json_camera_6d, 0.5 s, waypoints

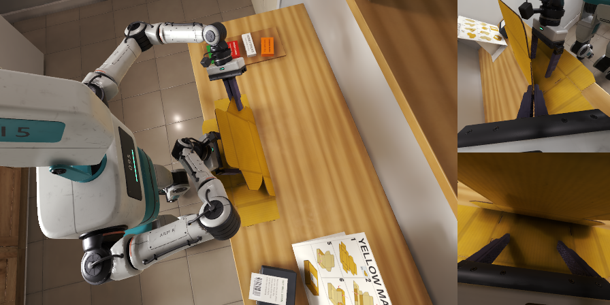R 36 9 1023, 72 6 69, 23 92 -33, 128. L 34 -167 955, 30 83 46, -84 1 54, 4. Base. Camera 1852, -8 -32 -94
{"right": {"position": [0.036, 0.009, 1.023], "rotation": [0.656, -0.397, -0.642, 0.233, 0.916, -0.327], "gripper": 0.128}, "left": {"position": [0.034, -0.167, 0.955], "rotation": [-0.450, 0.552, -0.702, -0.840, 0.006, 0.543], "gripper": 0.004}, "base": [0.000, 0.000, 0.000]}

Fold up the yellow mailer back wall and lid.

{"right": {"position": [0.038, 0.011, 1.033], "rotation": [0.670, -0.398, -0.627, 0.238, 0.915, -0.327], "gripper": 0.128}, "left": {"position": [-0.003, -0.144, 0.975], "rotation": [-0.614, 0.669, -0.419, -0.638, -0.108, 0.762], "gripper": 0.006}, "base": [0.000, 0.000, 0.000]}
